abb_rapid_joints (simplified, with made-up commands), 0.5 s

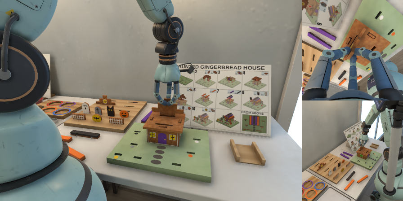R joints 32 16 122 15 32 136, 357 -208 154, 11 1 -99, -99 -1 -11, 6, tips 0 -14 146, 7 6 144, -8 6 144. Torso joints 284. Base. Camera -217 -313 373, 90 26 -34, 27 -96 -2
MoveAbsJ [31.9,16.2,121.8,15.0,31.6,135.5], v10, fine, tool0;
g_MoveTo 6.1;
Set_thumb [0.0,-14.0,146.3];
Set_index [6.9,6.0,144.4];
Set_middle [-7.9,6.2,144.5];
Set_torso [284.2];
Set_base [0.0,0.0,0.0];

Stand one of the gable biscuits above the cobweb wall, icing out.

MoveAbsJ [32.1,17.7,122.4,17.2,29.6,132.6], v30, fine, tool0;
g_MoveTo 0.0;
Set_thumb [0.0,-8.2,143.8];
Set_index [3.4,1.7,141.8];
Set_middle [-4.1,2.2,142.5];
